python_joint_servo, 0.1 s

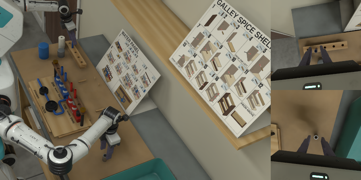R joints 98 67 -99 97 -87 88 -151, 459 -388 81, 0 0 -100, 2 -100 0, 48. L joints 99 51 -102 66 93 -73 15, 620 417 99, 26 0 -97, 1 -100 0, 38. Torso joints 367. Base. Camera -77 -1211 1452, 44 57 -69, 87 -48 15
right.servo_j([1.710, 1.170, -1.721, 1.693, -1.522, 1.544, -2.639])
right.gripper.move(0.048)
left.servo_j([1.726, 0.894, -1.782, 1.154, 1.630, -1.276, 0.266])
left.gripper.move(0.038)
torso.move(0.367)
base.move(0.000, 0.000, 0.000)

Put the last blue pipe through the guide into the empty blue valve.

left.gripper.move(0.000)
